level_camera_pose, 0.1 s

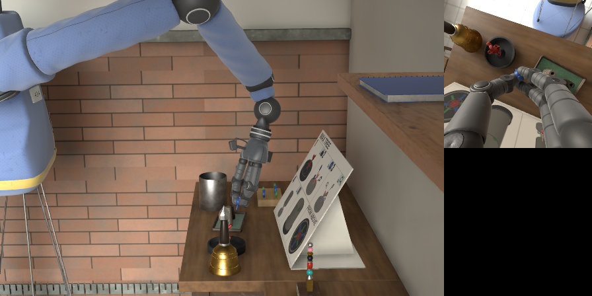R 49 611 1755, -28 93 -24, -31 15 94, 0, tips 0 -6 175, 15 7 177, -15 6 177. Base. Camera 721, 0 25 97, 100 1 0
R512653689472593476469515594000t500500500i500500500m500500500 B500500500

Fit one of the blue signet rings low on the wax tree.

R510653679468590469468520592000t500505498i500496498m500497499
